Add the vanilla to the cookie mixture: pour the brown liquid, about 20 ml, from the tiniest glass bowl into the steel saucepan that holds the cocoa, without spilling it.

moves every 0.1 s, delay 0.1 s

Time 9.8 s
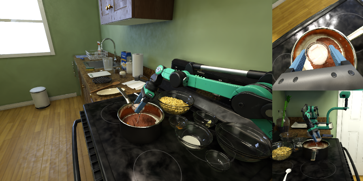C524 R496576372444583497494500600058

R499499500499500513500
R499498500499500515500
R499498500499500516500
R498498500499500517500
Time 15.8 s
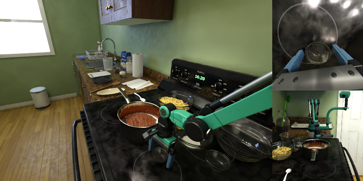C524 R517604333492599494439500579076

hold
R500498500
R500493500
R500485501
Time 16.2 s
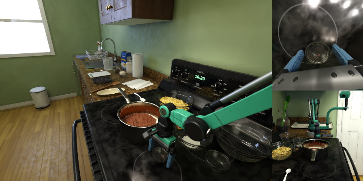C524 R517603333492599494439500579076

R501475501
R502466501
R502460501
R502459502
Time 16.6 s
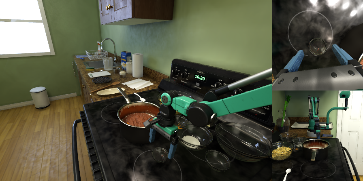C524 R517592333492599494439500579076

R502462502
R502471501
R501482501
R501489501
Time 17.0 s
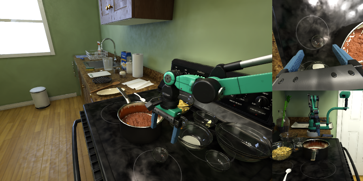C524 R518577334492599494439500579076

hold
hold
hold
hold
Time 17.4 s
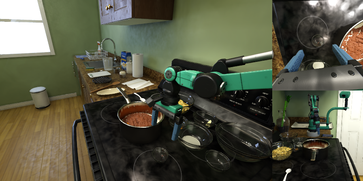C524 R518575334492599494439500579076

hold
hold
hold
hold
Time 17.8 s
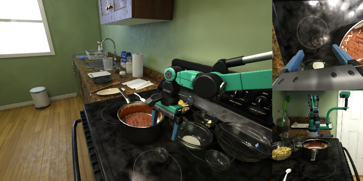C524 R518575334492599494439500579076

hold
hold
hold
hold
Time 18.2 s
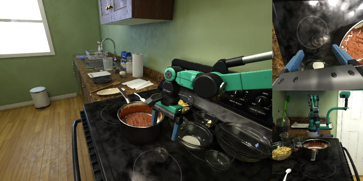C524 R518575334492599494439500579076

hold
hold
hold
hold
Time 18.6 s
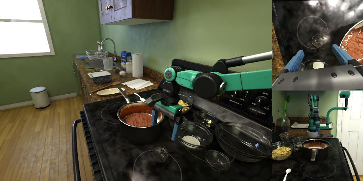C524 R518575334492599494439500579076

done
